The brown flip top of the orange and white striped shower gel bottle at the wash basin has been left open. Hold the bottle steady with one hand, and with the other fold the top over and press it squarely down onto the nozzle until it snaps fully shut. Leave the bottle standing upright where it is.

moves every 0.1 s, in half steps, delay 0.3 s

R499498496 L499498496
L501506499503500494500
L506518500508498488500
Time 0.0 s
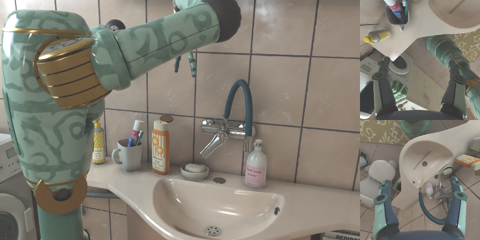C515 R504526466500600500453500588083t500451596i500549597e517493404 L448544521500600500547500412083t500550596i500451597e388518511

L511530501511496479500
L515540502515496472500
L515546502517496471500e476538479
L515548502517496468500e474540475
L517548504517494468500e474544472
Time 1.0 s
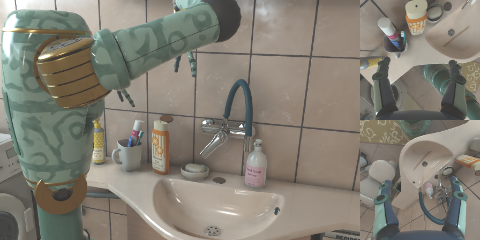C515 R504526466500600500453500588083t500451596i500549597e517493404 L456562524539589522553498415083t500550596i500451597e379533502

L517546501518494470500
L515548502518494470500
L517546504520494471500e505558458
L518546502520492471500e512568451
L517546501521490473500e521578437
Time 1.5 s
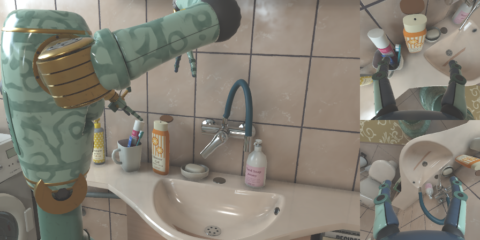C515 R504526466500600500453500588083t500451596i500549597e517493404 L461576526561570538556496417083t500550596i500451597e375544493

L516546499521488473500e532580428
L517544498522488474500e543576420
L517542498522486477500
L516540496524482481500
L514536495525480483500
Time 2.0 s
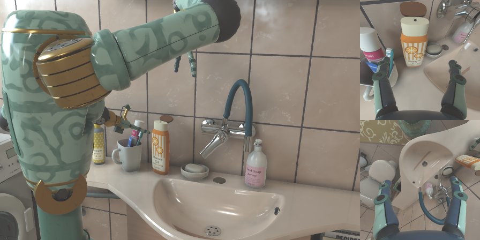C515 R504526466500600500453500588083t500451596i500549597e517493405 L467589527572543555562495422083t500550596i500451597e379563477

L514536495523480484500
L516540499523478484500
L519546509523478484500
L523554519522480485500
L518544516515486489500
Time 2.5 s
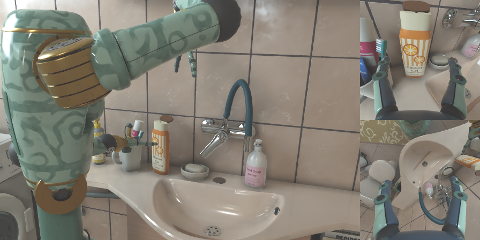C515 R504526466500600500453500588083t500450596i500549597e517493405 L471599527566516573575499433083t500550596i500451597e398580452

L507518505
hold
L496498498
hold
hold
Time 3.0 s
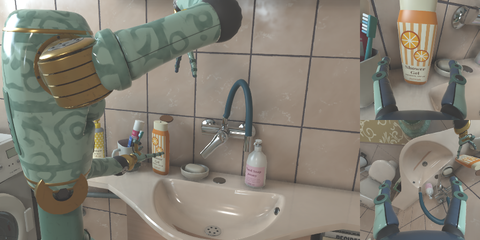C515 R504526466500600500453500588083t500450596i500549597e517493405 L475609531557500582582500443083t500550596i500451597e421583445

hold
hold
L497496497
hold
hold
L501496501
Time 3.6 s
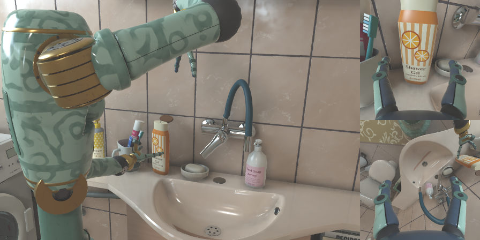C515 R504526466500600500453500588083t500450596i500549597e517493405 L475609531557500582582500443083t500550596i500451597e421583445

L508494517
L514494533
L518496538
L518496535
L518496529
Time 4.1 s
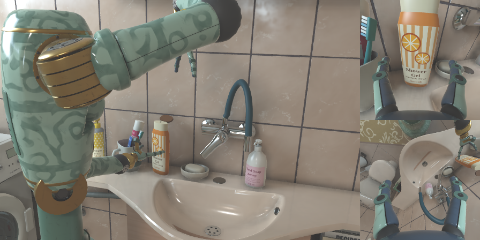C515 R504526465500600500453500588083t500451596i500549597e517493405 L476608533557500582582500443083t500550596i500451597e422583447

L517498525
L515498522
L512498519
L507496510
L501496501
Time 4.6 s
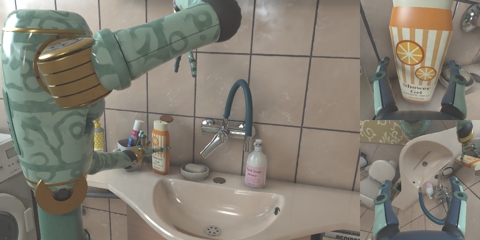C515 R504526466500600500453500588083t500450596i500549597e517493405 L482608542557500582582500443083t500550596i500451597e427583456

hold
L500498497t500496500i500505500
Lt500495500
Lt500495500i500505500
Lt500496500
Lt500496500i500499500
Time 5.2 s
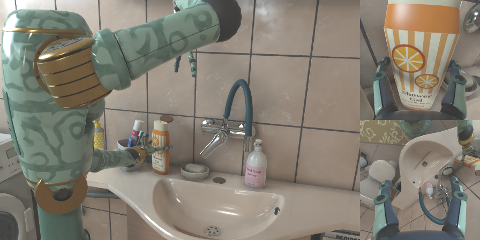C515 R504526466500600500453500588083t500451596i500549597e517493405 L483608544557500582582500443083t500549597i500452597e429582459

hold
Lt500496501i500510502
Lt500484502i500530501
Lt500472500i500546495
Lt500468498i500548492
Lt500467497i500547491
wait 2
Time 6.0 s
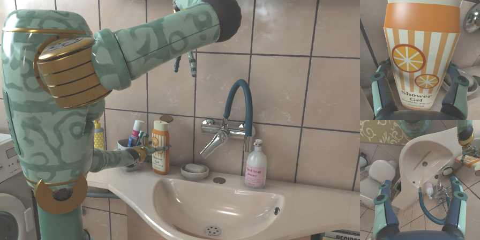C515 R504526466500600500453500588083t500450596i500549597e517493405 L483608545557500582582500443073t500542597i500457597e429582459

Li500548491
hold
R499502499t500504500i500495500 L499496496
R493512507506502503500t500505500 L495486486501502499500
R486524518510504508500t500505500 L491478473501504499500
R479538527512506510500t500504500i500496500 L484478453500506500500
R474546534515508513500t500504500i500496500 L476484435500510500500
R473550536516508515500i500496500 L474490424501512499500
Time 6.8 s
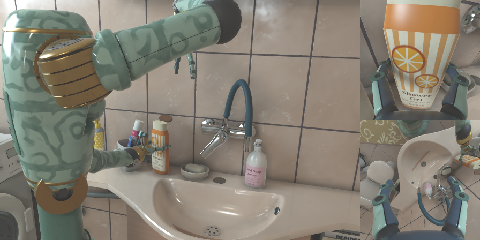C515 R503528467498600502454497589079t500455597i500544597e517494405 L483607543558500582582500442073t500541597i500457597e428583458

R476550536516508515500t500503500i500496500 L473496417501512499500
R477550537516506515500t500502500i500496500 L472498412500514500500
R476552538516506512500t500503500i500496500 L472496412501514501500e452486444
R474552537516508512500t500501500i500496500 L473498417501514499500e457484447
R474550537516508515500t500497500i500496500 L474498421501514499500e454480458
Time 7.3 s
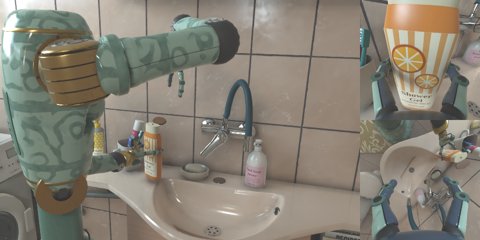C515 R497541478486598517462479590068t500460597i500539597e518504409 L476604524565500576576500435073t500541597i500457597e414583445

R477548537516508515500i500496500 L477498427500512500500e458480465
R476548536515508513500i500496500 L479502438500508500500e469480469
R476548536514506512500i500496500 L485508454500506500500
R477546534512504510500i500496500 L490512468500506500500
R479542533511504509500i500496500 L495514483
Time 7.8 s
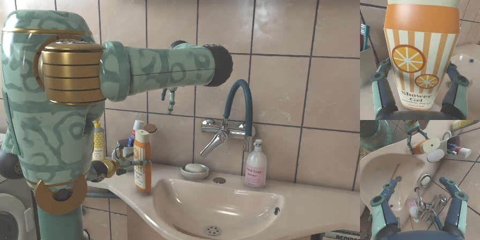C515 R490555490475591532472461588063t500459597i500533597e516516414 L469605502574500567567500426073t500541597i500457597e401578431

R480536526508504506500i500495500 L496512493
R488522514506502503500i500495500
Ri500495500 L499502499
Ri500495500
Ri500495500
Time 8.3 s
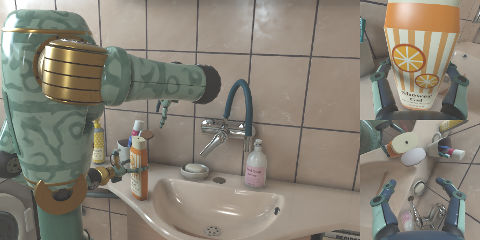C515 R485567499469585542479451585057t500458597i500527597e511527419 L467608497576500565565500424073t500541597i500458597e398576428

R499498499i500495500
Ri500495500e501492499
Ri500494500
Ri500494500
Ri500494500
Ri500494500
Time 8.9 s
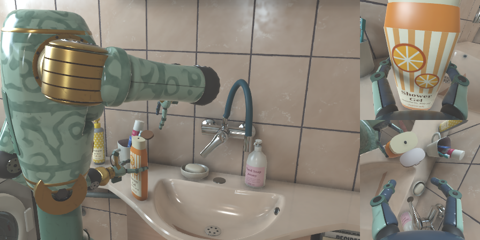C515 R485567499469585542479451584051t500458597i500520597e511526419 L467608497576500565565500424073t500541597i500458597e398576428

Ri500494500
Ri500494500
Ri500494500
Ri500494500
Ri500494500
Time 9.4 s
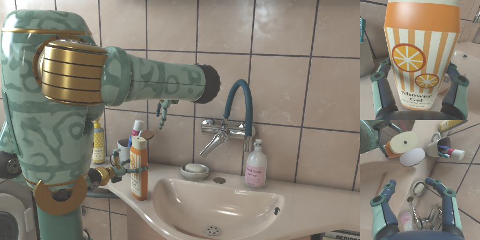C515 R485567499469585542479451584043t500458597i500512597e511526419 L467608497576500565565500424073t500541597i500458597e398576428

Rt500507500i500495498
Rt500521499i500483490
Rt500510500i500498500
Rt500507500i500501502
Rt500505500
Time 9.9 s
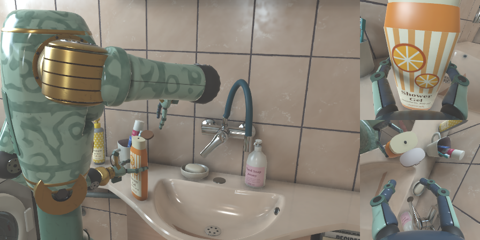C515 R485567499469585542479451584033t500459597i500504597e511526419 L467608497576500565565500424073t500541597i500458597e398576428

Rt500505500
Rt500505499
Rt500505500
Rt500505500
Rt500505500
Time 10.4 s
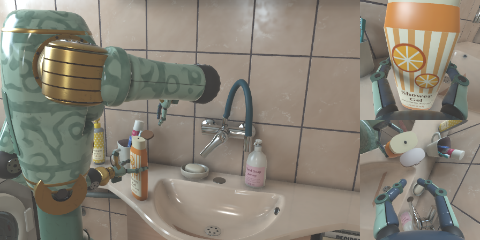C515 R485567499469585542479451584014t500476597i500501597e511526419 L467608497576500565565500424073t500541597i500458597e398576428

Rt500505500
Rt500505500
Rt500505500
Rt500506500
R499512501t500506500
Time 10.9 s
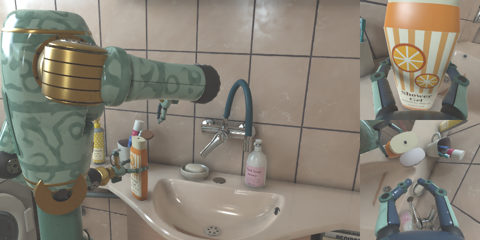C515 R485567499469585542479451584006t500483597i500501597e511526419 L467608497576500565565500424073t500541597i500458597e398576428

R498534504t500505500
R497546506t500506500
R497546506t500506500
R496544504500500500500t500506500
R493540501t500509495i500487492
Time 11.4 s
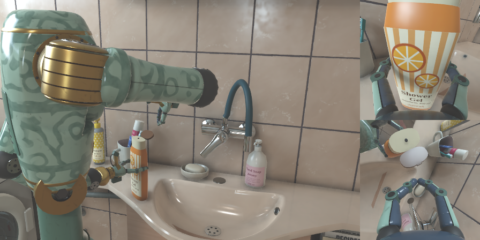C515 R485574500469585542479451584000t500492597i500501597e510530420 L468608497576500565565500424073t500541597i500458597e398576428

R493536498t500511494i500484490
R493530495t500504497i500493496
R489518494t500504498i500493497
R482502492
R482488492t500504498i500493497
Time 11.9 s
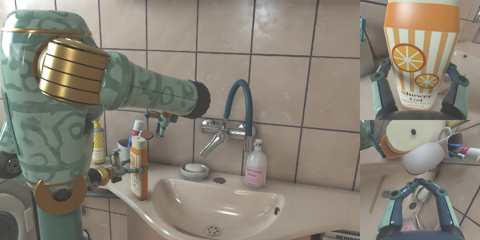C515 R483584501469585542479451585000t500496596i500502597e507535421 L467608497576500565565500424073t500541597i500458597e398576428

R488482492499500499500
R486480494
R483478494496500498500t500504498i500494497e504478502
R479480492494500497500
R476482492494500497500t500504498
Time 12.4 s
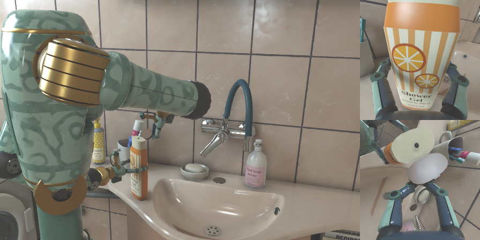C515 R480583499470586542479451585000t500495596i500502597e507536421 L467608497576500565565500424073t500541597i500458597e398576428

R473486492496500496500
R472492493496500496500t500503498
R471496492494500497500
R471498492493500495500
R473502492495500494500
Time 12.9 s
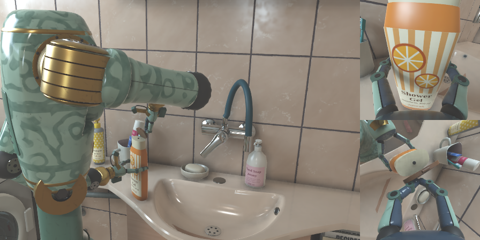C515 R474579498472588538477456587000t500495596i500502597e507531423 L467608497576500565565500424073t500541597i500458597e398576428

R478504493496500496500
R483504494496500498500i500495497
hold
hold
hold
